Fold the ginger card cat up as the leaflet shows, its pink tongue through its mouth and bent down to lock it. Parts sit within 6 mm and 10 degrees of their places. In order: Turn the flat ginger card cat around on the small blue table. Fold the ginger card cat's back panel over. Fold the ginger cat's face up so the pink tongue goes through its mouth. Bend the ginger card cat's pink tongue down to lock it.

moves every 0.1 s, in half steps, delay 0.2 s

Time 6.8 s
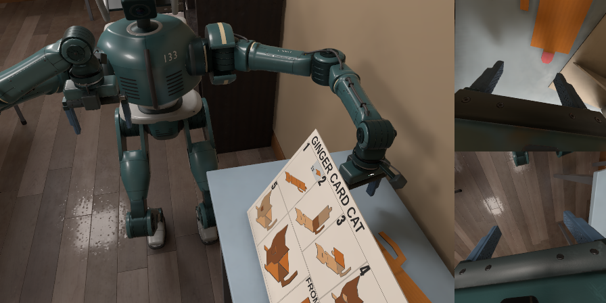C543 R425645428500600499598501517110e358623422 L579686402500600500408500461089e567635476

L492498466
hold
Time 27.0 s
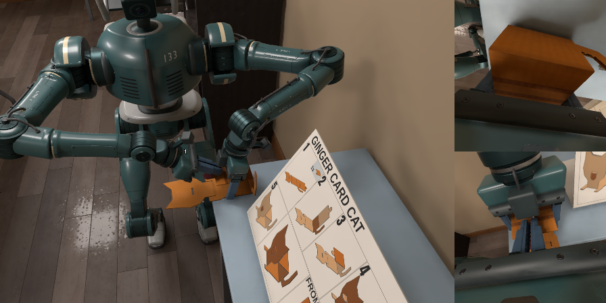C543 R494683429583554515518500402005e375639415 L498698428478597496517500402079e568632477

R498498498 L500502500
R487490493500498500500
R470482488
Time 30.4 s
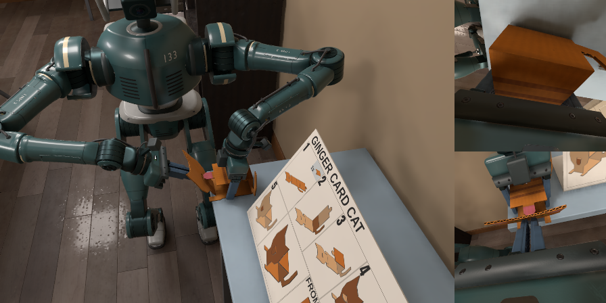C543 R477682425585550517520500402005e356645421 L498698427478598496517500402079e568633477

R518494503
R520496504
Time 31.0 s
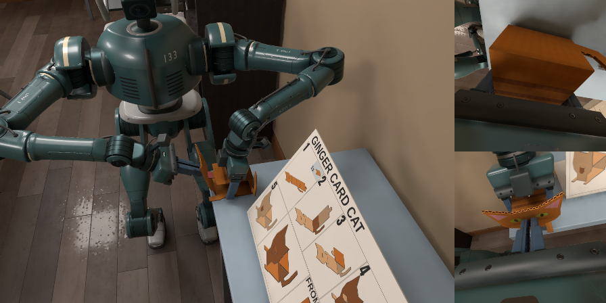C543 R483680426585550517520500402005e362643418 L498698427478597496517500402079e568633477

R514514503
R510514502
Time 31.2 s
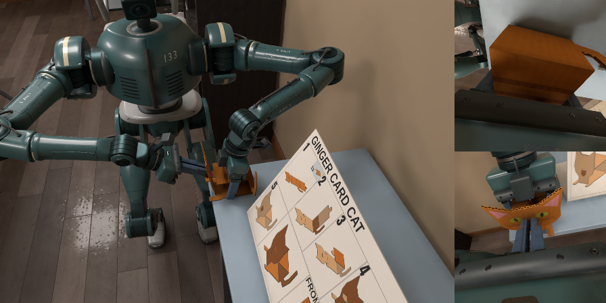C543 R485680427585550517520500402005e364643418 L498698427478597496517500402079e568633477

R510510502
R510508502
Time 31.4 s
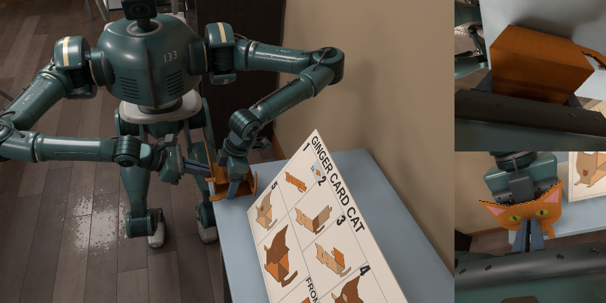C543 R486682427585550517520500402005e365643417 L498698427478597496517500402079e568633477

R510508502
R508506502
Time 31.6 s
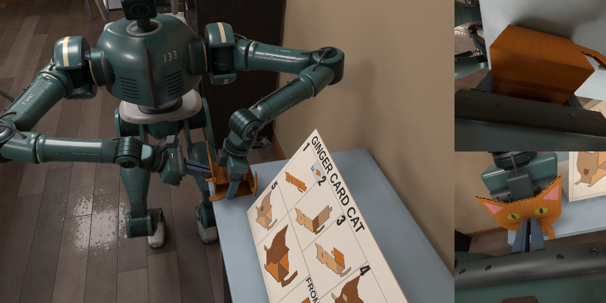C543 R487682427585550517520500402005e366644417 L498698427478598496517500402079e568633477

R504506501
R496508499
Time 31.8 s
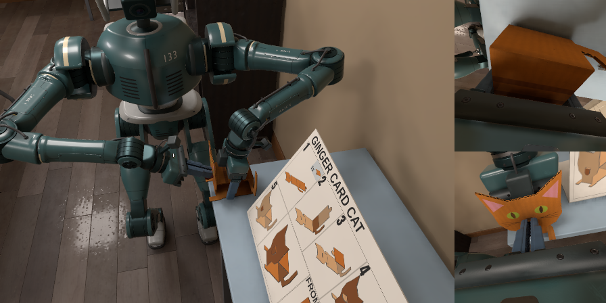C543 R488683427585550517520500402005e367644417 L498698427478598496517500402079e568633477

R488516498
R488522498
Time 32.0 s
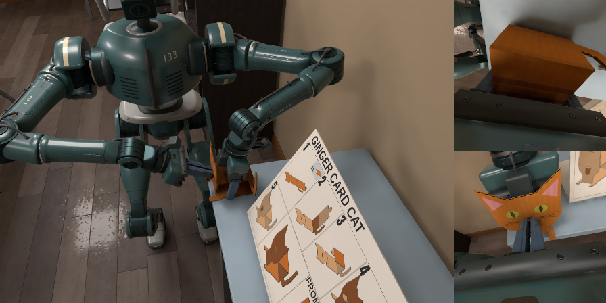C543 R488683427585550517520500402005e367644417 L498698427478598496517500402079e568633477

R494526499
R504524501
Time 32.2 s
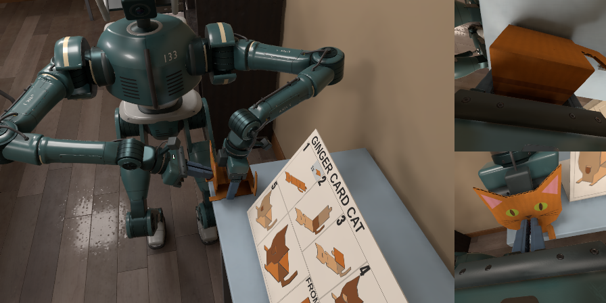C543 R487684427585550517520500402005e366645417 L498698427478598496517500402079e568633477

R510522502
R508516502
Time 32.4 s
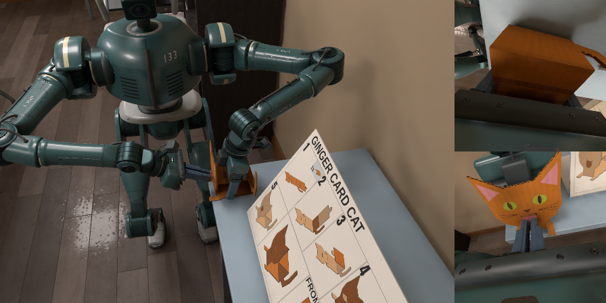C543 R486687427585550517520500402005e366646417 L498698427478598496517500402079e568633477

hold
hold
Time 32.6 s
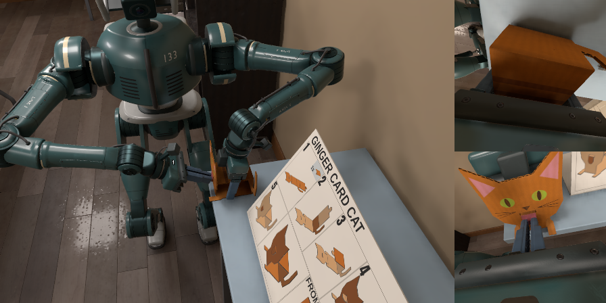C543 R487689427585550517520500402005e367648417 L498698427478598496517500402079e568633477

hold
hold
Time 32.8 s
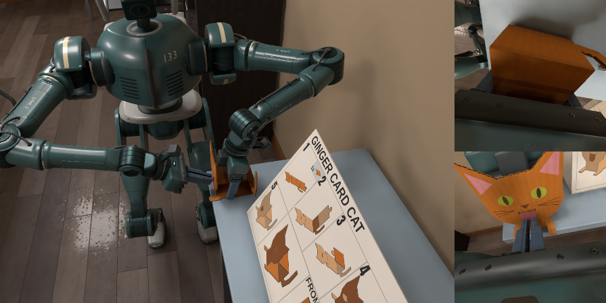C543 R487689427585550517520500402005e367648417 L498698427478598496518500402079e568633477

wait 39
R492502498
R478502496 L498502500500500502519
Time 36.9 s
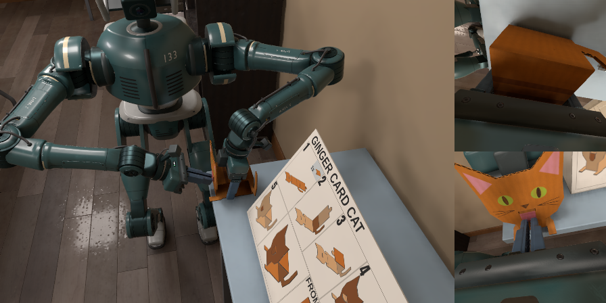C543 R487690427585550517520500402005e367648417 L498698427478598496517500402079e568633477

R463498491
R453492489 L500502500500500500500
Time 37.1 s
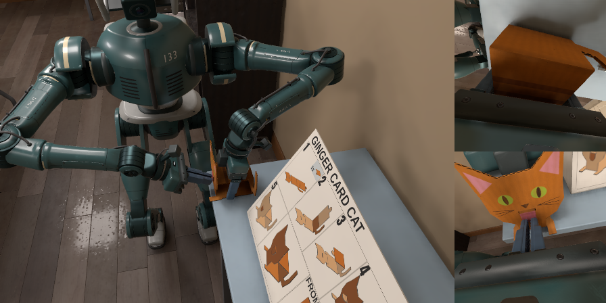C543 R487690427585550517520500402005e366648417 L498698427478598496517500402079e568633477

R441482489500500502500e445494520
R435474488e438486525 L500498500e496492497
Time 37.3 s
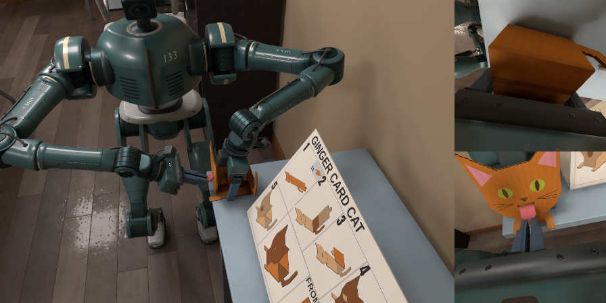C543 R483690427585550517520500402005e363649418 L498698427477597496517500402093e568633477

R435466488499500504500 L500480500
R439464488499500504500 L500456500
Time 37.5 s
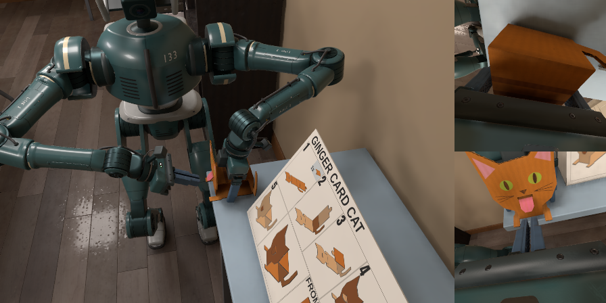C543 R477688425585551517520500402005e357649421 L498698427478597496517500402098e568633477

R449464490499500504500 L504430501
R459470492499498504500 L508410500
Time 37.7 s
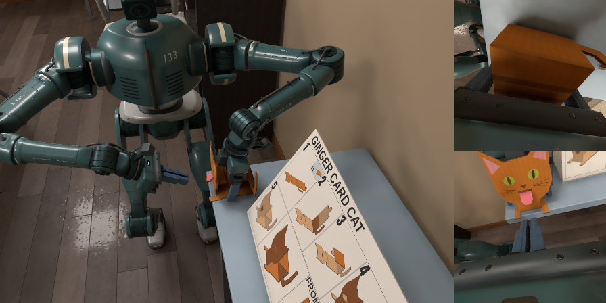C543 R470685424584552517520500402005e350647423 L498696427478597496517500402098e567632477

R473478495499498504500 L512396500
R482486497 L518396503e501466518
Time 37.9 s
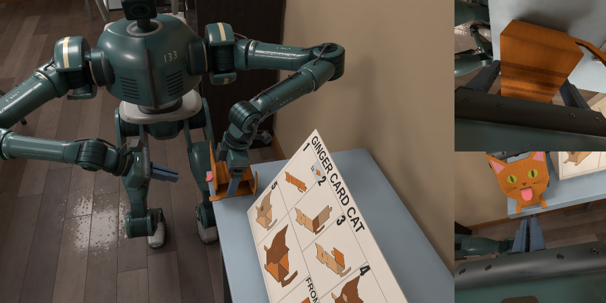C543 R465681423583553516519500402005e345645426 L498690428478597496517500402098e568630478

R492494498 L524406505e500466520
L526420505
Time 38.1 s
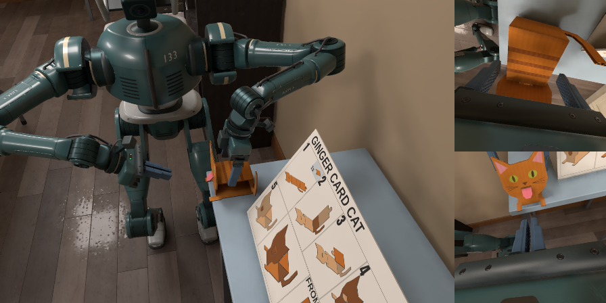C543 R461679422582554517520500402005e343644428 L499679428478597495518499402098e568626480

R500500500 L522444504
L516466503
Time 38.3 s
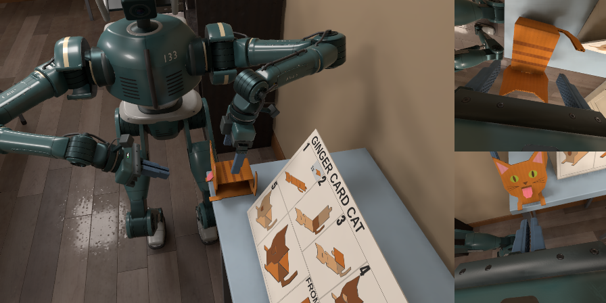C543 R460678422582554517520500402005e342644428 L502668428478597495517499402098e568623482

L510484502
hold
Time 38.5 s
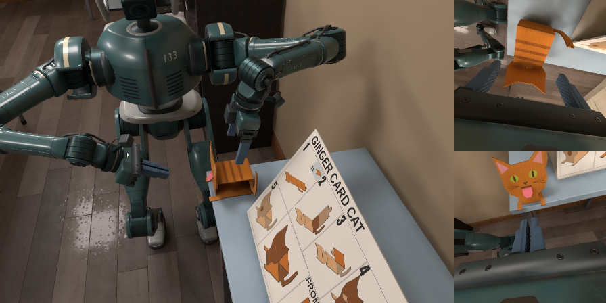C543 R460678422582554517520500402005e342644428 L504662429478597495517499402098e568621484

L500500500
hold
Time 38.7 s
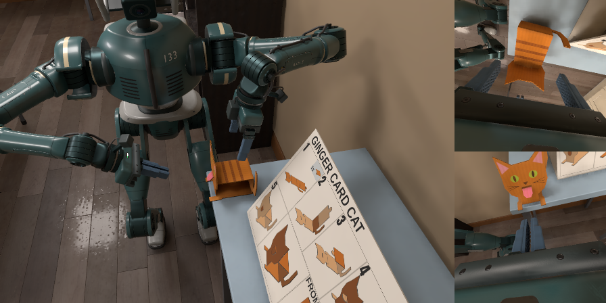C543 R460678422582554517520500402005e342644428 L505660429478597496517500402098e569621485

hold
hold
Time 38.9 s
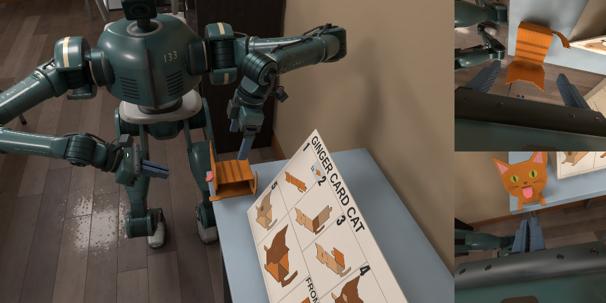C543 R460678422582554517520500402005e342644428 L505659429478597496517500402098e569621485

hold
hold
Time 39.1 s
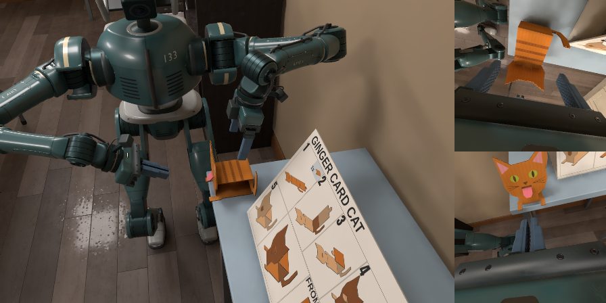C543 R460678422582554517520500402005e342644428 L505659429478597496517500402098e569621485

hold
hold
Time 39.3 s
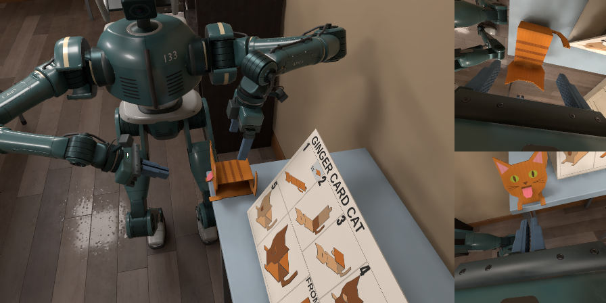C543 R460678422582554517520500402005e342644428 L505660429478597496517500402098e569621485

hold
hold
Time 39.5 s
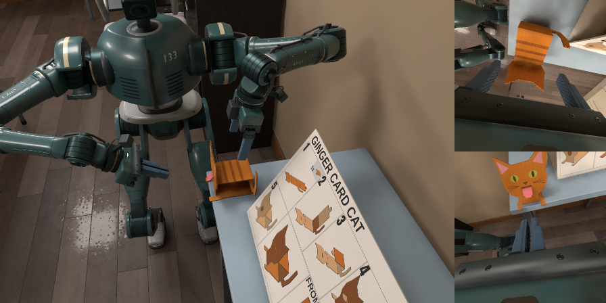C543 R460678422582554517520500402005e342644428 L505660429478597496517500402098e569621485

done
